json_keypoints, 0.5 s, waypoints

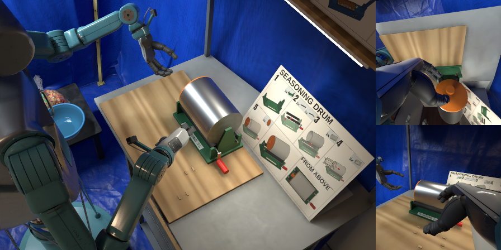R 435 -161 207, 19 62 -76, 97 0 24, 78, tips 15 0 124, 21 94 125, 4 93 125. L 590 125 190, 52 -83 -21, 36 -1 93, 52, tips 13 -13 124, 21 -80 126, 4 -81 125. Base. Camera 101 -798 1234, 31 51 -80, 86 -50 1
{"right": {"points": [412.1, -234.9, 298.1, 387.4, -160.7, 194.7, 482.7, -160.7, 218.6], "thumb": [15.1, 0.1, 124.4], "index": [21.0, 93.7, 125.0], "middle": [4.5, 93.1, 125.1]}, "left": {"points": [527.4, 224.8, 215.8, 602.6, 124.9, 223.7, 576.4, 125.8, 156.6], "thumb": [12.9, -13.4, 124.0], "index": [21.4, -80.1, 125.5], "middle": [4.3, -80.6, 125.5]}, "base": [0.0, 0.0, 0.000]}

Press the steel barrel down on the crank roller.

{"done": true}
